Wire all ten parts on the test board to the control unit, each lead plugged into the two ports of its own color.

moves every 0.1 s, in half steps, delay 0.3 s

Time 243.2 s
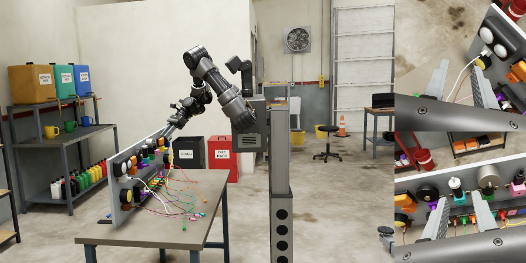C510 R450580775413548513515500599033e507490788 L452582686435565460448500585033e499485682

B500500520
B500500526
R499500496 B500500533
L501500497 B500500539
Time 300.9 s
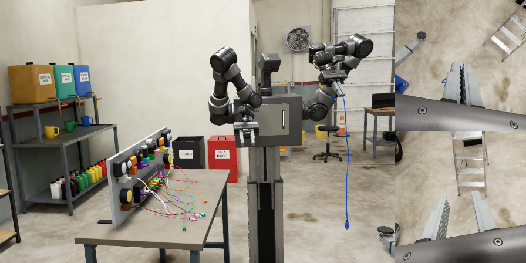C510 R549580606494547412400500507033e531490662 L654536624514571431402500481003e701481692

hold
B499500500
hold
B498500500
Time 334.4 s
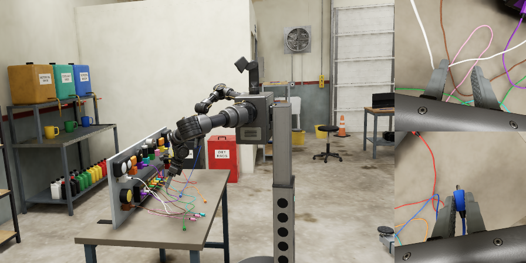C510 R487639874475596512561506579015e540542904 L450654701458591502506500600033e487566644

R377488528519466534500e489528497
R393496521509486516500e471518480
R418500513e464514473
R444500507501500502500e472506477
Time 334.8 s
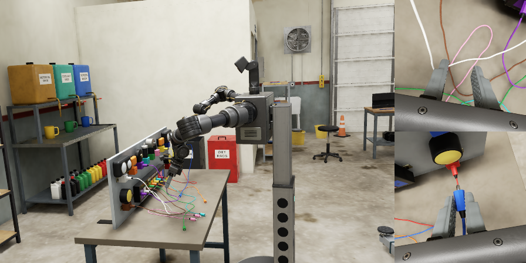C510 R466636880449585512526502596015e543546907 L450654701458591502506500600033e487566644

R471500503
hold
hold
hold
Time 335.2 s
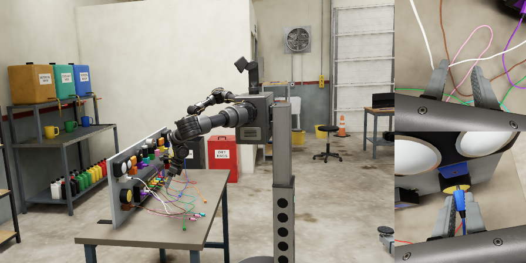C510 R448635884442581512520500598015e537549903 L449654701458591502506500600033e487566644

hold
R490500501
R482500504501500502500
R478498503
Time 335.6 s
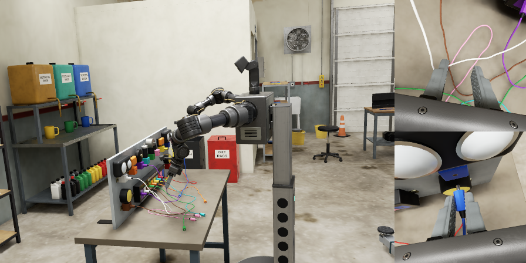C510 R448635884442580512520500598015e536549903 L450654701458591502506500600033e487566644

R480500504
R482498504
R480500504501500502500
R473498507499500504500
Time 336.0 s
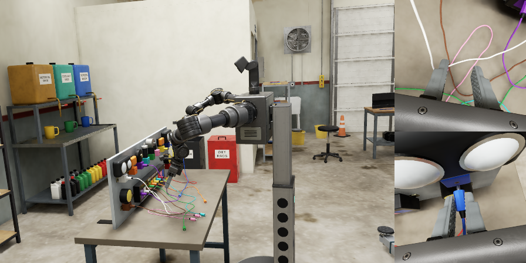C510 R445635884441580512520500598015e535550901 L450654701458591502506500600033e487566644

R463498508500500508500
R463498510
R463498510
hold
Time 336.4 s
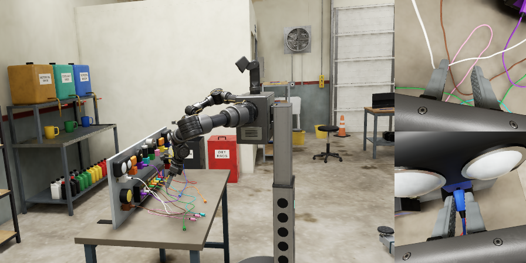C510 R443635885441580512520500598015e533551900 L450653701458590503506500600033e487566644

R475498506
R489500504502502506500
R503500501501502502500
R506500498
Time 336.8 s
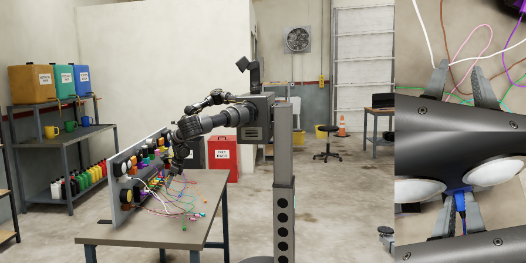C510 R442635885441580512519500598015e532552899 L451653701457590503506500600033e487566644

hold
hold
R504500499500500500512
L500500500
